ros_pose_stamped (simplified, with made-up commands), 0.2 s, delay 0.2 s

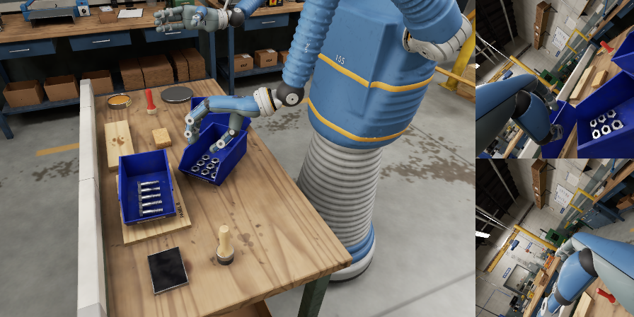R 684 -424 410, 73 68 4, 68 -73 0, 154, tips 26 -17 196, 37 167 198, 7 168 200, -22 169 194. L 740 143 179, 55 2 -83, -70 55 -45, 45, tips 26 -40 197, 37 -110 199, 7 -110 199, -22 -111 194. Camera 945 970 775, -28 -73 -62, -93 36 0
right_pose: {position: {x: 0.6836, y: -0.4242, z: 0.4104}, orientation: {x: -0.644, y: -0.253, z: -0.672, w: 0.264}}
right_gripper: {position: 0.1536}
right_thumb: {thumb_x: 0.0263, thumb_y: -0.0174, thumb_z: 0.1963}
right_index: {index_x: 0.0371, index_y: 0.1671, index_z: 0.1985}
right_middle: {middle_x: 0.0070, middle_y: 0.1679, middle_z: 0.1996}
right_ring: {ring_x: -0.0221, ring_y: 0.1685, ring_z: 0.1937}
left_pose: {position: {x: 0.7396, y: 0.1432, z: 0.1790}, orientation: {x: -0.455, y: 0.842, z: -0.130, w: 0.259}}
left_gripper: {position: 0.0446}
left_thumb: {thumb_x: 0.0262, thumb_y: -0.0396, thumb_z: 0.1973}
left_index: {index_x: 0.0371, index_y: -0.1100, index_z: 0.1995}
left_middle: {middle_x: 0.0070, middle_y: -0.1102, middle_z: 0.1993}
left_ring: {ring_x: -0.0218, ring_y: -0.1109, ring_z: 0.1938}

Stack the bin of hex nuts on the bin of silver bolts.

right_pose: {position: {x: 0.6832, y: -0.4239, z: 0.4106}, orientation: {x: -0.644, y: -0.253, z: -0.672, w: 0.263}}
right_thumb: {thumb_x: 0.0263, thumb_y: -0.0173, thumb_z: 0.1964}
right_index: {index_x: 0.0371, index_y: 0.1670, index_z: 0.1985}
right_middle: {middle_x: 0.0070, middle_y: 0.1678, middle_z: 0.1996}
right_ring: {ring_x: -0.0221, ring_y: 0.1684, ring_z: 0.1937}
left_pose: {position: {x: 0.6469, y: 0.1210, z: 0.1615}, orientation: {x: -0.324, y: 0.903, z: -0.138, w: 0.245}}
left_gripper: {position: 0.0448}
left_thumb: {thumb_x: 0.0264, thumb_y: -0.0393, thumb_z: 0.1974}
left_middle: {middle_x: 0.0070, middle_y: -0.1102, middle_z: 0.1992}
